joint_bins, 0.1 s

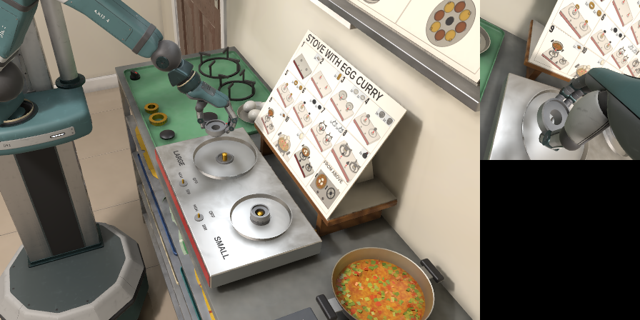R joints -61 23 106 14 1, 328 512 140, 0 0 -100, 49 87 0, 52, tips 15 14 124, 21 80 125, 4 81 125. Torso joints 611. Base. Camera 1341 178 887, -72 29 -63, 37 93 0

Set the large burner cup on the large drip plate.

131 133 123 127 129 99 128 128 128 128 128 128 128 128 128 128 128 128 128
